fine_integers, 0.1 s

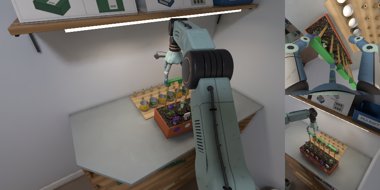R 543 -285 1170, -5 1 -100, 41 -91 -3, 107, tips 0 -64 147, 48 28 148, -56 32 147. Base. Camera 45 169 1574, 68 -37 -63, -48 -88 0
54349,-28504,117033,-30492,-6614,804,10659,0,-6414,14661,4800,2772,14777,-5551,3248,14666,0,0,0

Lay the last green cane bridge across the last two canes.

54396,-28532,116739,-30498,-6617,793,9154,0,-5809,14700,4803,2795,14765,-4937,2428,14755,-1,-20,0
